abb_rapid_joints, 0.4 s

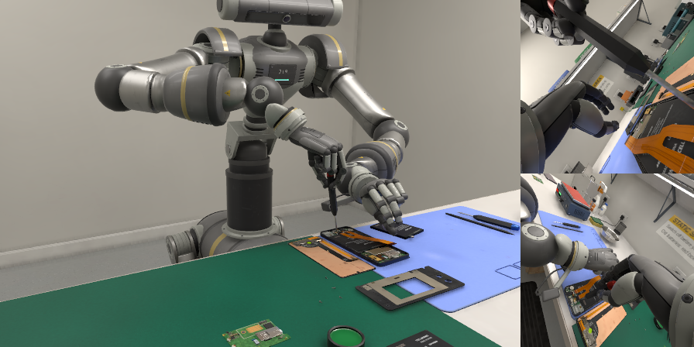R joints 97 59 -80 110 70 -42 21, 667 -154 110, 9 17 -98, 80 57 17, 3, tips 14 31 104, 21 47 106, 5 46 105, -8 36 48, -18 34 44. L joints 79 11 -82 76 -43 -46 83, 781 -107 55, 82 -10 -57, -48 43 -77, 19, tips 13 -24 104, 20 -55 105, 6 -55 105, -8 -34 56, -18 -32 50. Torso joints 164. Camera 1250 -619 298, -86 46 -23, 48 88 0
T_ROB_R: MoveAbsJ [97.0,59.2,-79.5,110.1,69.7,-42.4,20.5], vmax, fine, tool0;
T_ROB_R: g_MoveTo 2.8;
T_ROB_R: Set_thumb [13.7,31.2,104.0];
T_ROB_R: Set_index [20.7,47.1,105.5];
T_ROB_R: Set_middle [5.0,46.0,105.2];
T_ROB_R: Set_ring [-8.4,35.6,48.5];
T_ROB_R: Set_little [-18.4,34.2,43.9];
T_ROB_L: MoveAbsJ [78.6,10.7,-81.5,76.3,-42.5,-46.2,82.9], vmax, fine, tool0;
T_ROB_L: g_MoveTo 18.7;
T_ROB_L: Set_thumb [12.8,-23.6,104.4];
T_ROB_L: Set_index [19.8,-55.3,105.2];
T_ROB_L: Set_middle [5.8,-54.6,105.4];
T_ROB_L: Set_ring [-8.4,-33.7,55.6];
T_ROB_L: Set_little [-18.4,-32.5,50.5];
Set_torso [164.1];

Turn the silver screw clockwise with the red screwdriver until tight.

T_ROB_R: MoveAbsJ [97.0,59.4,-79.5,110.3,69.7,-42.5,20.6], vmax, fine, tool0;
T_ROB_R: g_MoveTo 0.2;
T_ROB_R: Set_thumb [13.4,38.8,101.9];
T_ROB_R: Set_index [18.7,42.1,104.5];
T_ROB_R: Set_middle [5.0,42.0,103.2];
T_ROB_R: Set_ring [-8.5,34.8,49.2];
T_ROB_R: Set_little [-18.0,34.3,44.6];
T_ROB_L: g_MoveTo 18.9;
T_ROB_L: Set_thumb [13.1,-22.8,104.4];
T_ROB_L: Set_index [20.5,-55.2,105.0];
T_ROB_L: Set_middle [5.8,-54.7,105.4];
T_ROB_L: Set_ring [-8.4,-33.8,55.1];
T_ROB_L: Set_little [-18.2,-32.4,50.5];
